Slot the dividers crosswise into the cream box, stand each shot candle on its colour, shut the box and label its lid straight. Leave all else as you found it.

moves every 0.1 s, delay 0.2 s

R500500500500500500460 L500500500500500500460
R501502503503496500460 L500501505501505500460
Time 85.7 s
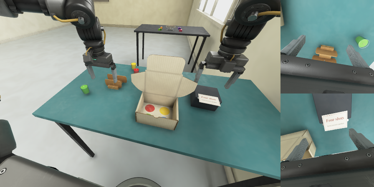C543 R575571337500600500597500475110e602495280 L456578355500600500403500524110e406499318 E515543

R503506508507489499460 L501503512502512499460
R506509513511482499460 L502506519503519498460
R507512518515478499460 L503508525504525497460
R507513520517475500460 L503508529505529497463
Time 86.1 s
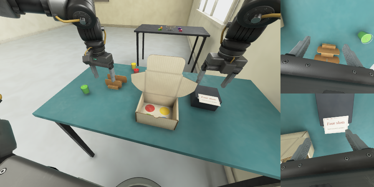C543 R576573341500600509600501490078e606496279 L456579360502600502408501540072e407500319 E515543

R506513520517474502467 L503508529505530496500
R505512519517474504500e534517487 L503509528504530496500
R504512518517475505500e534521486 L503509528504529496500e501515511
R504510516515478505500e530522489 L503508528504529495500e500521513
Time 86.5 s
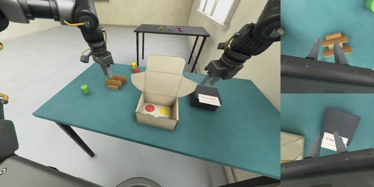C543 R579579349490594532596501528031e619502275 L457583372509599506434502575035e408504322 E515543

R503508512511483504500 L503508528503530494500e503520513
R501504507507490503500 L503508527503530495500e509517514
L502509526502529495500e515516514
L502509526502530494500e522517516
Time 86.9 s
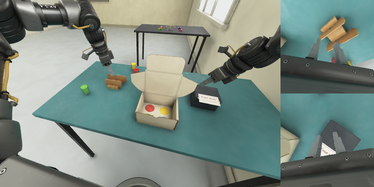C543 R580583354475587543586499552031e628510271 L458586384519598504472501596035e411512328 E515543

R500499500500500500500 L503508526501529494500e532516516
L502507523501525495500e537515515
L502505517501520496500e534513512
L502503510501512498500
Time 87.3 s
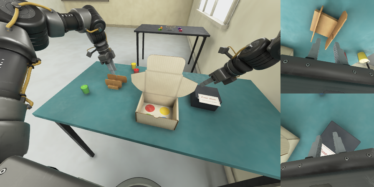C543 R580582354474586543585499552031e629510271 L459590395528596495513501599035e424518335 E515543

hold
hold
hold
L500501500
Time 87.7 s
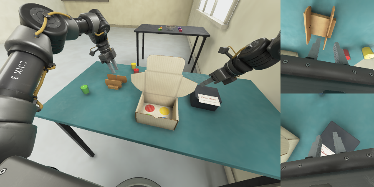C543 R580582354474586543585499552031e629510271 L460591398529596493524500597035e429521337 E515543

L500509499
R500500500 L499517499
L500520499
L501519499
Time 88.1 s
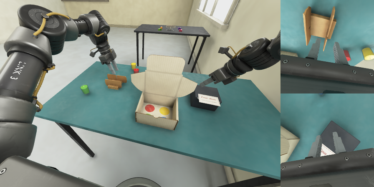C543 R580582354474586543585499552031e629510271 L459595398529596493524500597035e427523338 E515543

L503516499
L502514499
L501508499
hold
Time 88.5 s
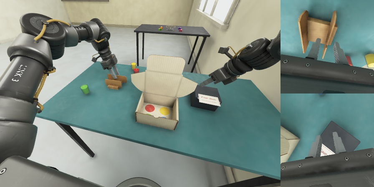C543 R580583354474586543585499552031e629510271 L460602397529596493524500597035e425527339 E515543

hold
L501499500500500500465
hold
L500500500
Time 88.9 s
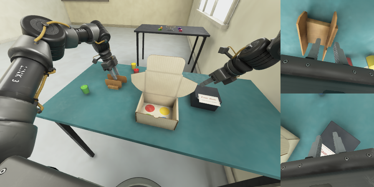C543 R580583354474586543585499552031e629510271 L460602397529596493524500597035e425527339 E515543

hold
hold
hold
hold
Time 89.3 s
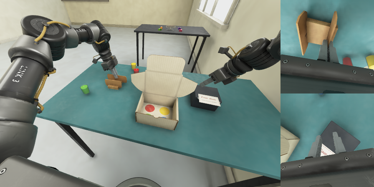C543 R580582354474586543585499552031e629510271 L460602397529596493524500597002e425527339 E515543

hold
L500487499
L501473496
L503465485
L504465471
